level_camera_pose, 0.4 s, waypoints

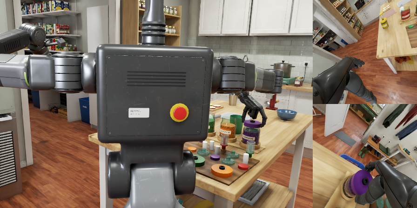R 489 347 1219, 0 100 1, 71 0 -71, 79, tips 14 -2 124, 24 92 125, 6 93 125, -10 43 56, -22 42 51. L -426 160 1066, 0 100 0, -12 0 -99, 96, tips 15 12 123, 21 -106 124, 4 -106 125, -13 -107 122, -28 -104 102. Base. Camera 480, 1 21 98, 100 -3 0
R622587555500600501571500429079t500500500i500500500m500500500r500500500l500500500 L394540516500600500488500401096t500500500i500500500m500500500r500500500l500500500 B500500500

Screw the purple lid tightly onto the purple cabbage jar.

R622586555500600500600500493088t501497500i500506500m500505500r500498507l500499506 L393540516500600500488500401096
